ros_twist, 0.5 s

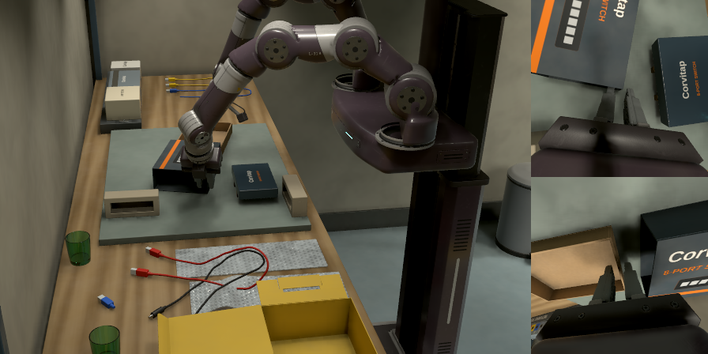R 479 -315 60, 34 -11 -93, 29 96 0, 20. L 487 -55 61, -13 -49 -86, -96 27 -1, 20. Base. Camera 607 1497 824, -16 -89 -43, -99 17 1

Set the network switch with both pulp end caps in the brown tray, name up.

right_twist: {linear: {x: 0.029, y: 0.124, z: 0.114}, angular: {x: -0.07, y: -0.07, z: 0.08}}
right_gripper: {position: 0.058}
left_twist: {linear: {x: -0.027, y: 0.062, z: 0.092}, angular: {x: 0.05, y: 0.01, z: 0.03}}
left_gripper: {position: 0.058}
cmd_vel: {linear: {x: 0.000, y: 0.000}, angular: {z: 0.000}}
